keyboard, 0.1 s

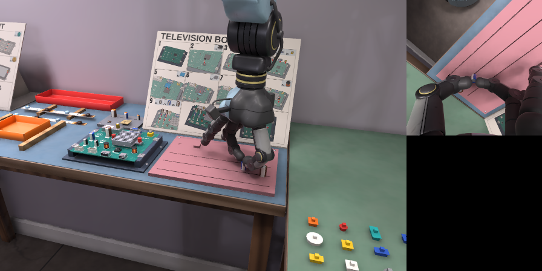R 98 351 596, 0 100 0, -50 0 86, 5, tips 0 -16 158, 30 118 163, 0 12 160, -30 118 163. Camera 379, 1 43 90, 100 -2 0

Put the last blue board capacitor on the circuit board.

> a2 r9 w1 x2
